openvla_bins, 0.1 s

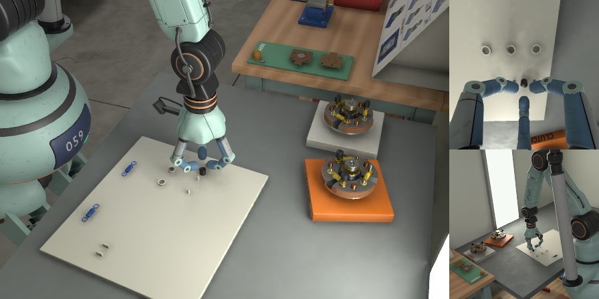R -43 31 988, 0 74 67, 83 -37 41, 20, tips 0 -18 132, 16 9 133, -15 9 132. Base. Camera 717, 0 -74 -67

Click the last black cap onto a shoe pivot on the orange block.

127 129 130 128 128 128 36 128 128 128 128 128 128 128 128 128 128 128 128
